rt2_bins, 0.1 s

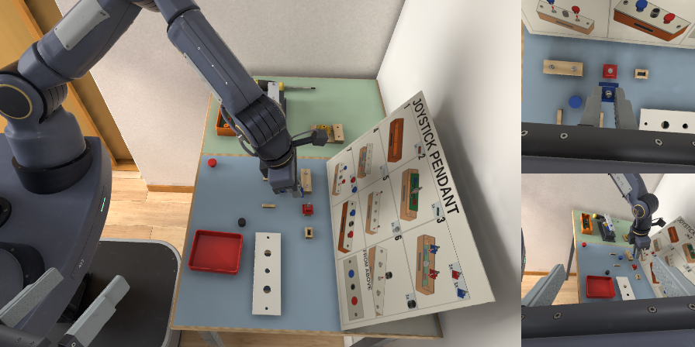R 330 -192 1121, 32 89 -32, 90 -18 40, 110. L 616 96 901, 37 0 -93, 0 -100 0, 15. Base. Camera 543 -302 1524, -1 57 -82, 100 4 1

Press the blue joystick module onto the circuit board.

0 128 128 128 128 128 128 0 120 142 134 128 128 128 255 128 128 128
